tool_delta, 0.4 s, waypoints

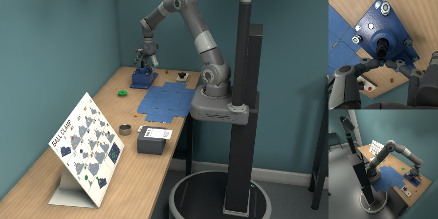R -98 869 2257, 1 100 0, -56 1 83, 12, tips 0 -20 159, 30 125 157, 0 15 159, -30 121 160. Base. Camera 953, 0 45 89, 100 1 0

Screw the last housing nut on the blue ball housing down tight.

R508495498499501502498t500504499i500500500m500501500r500502497 B499500496
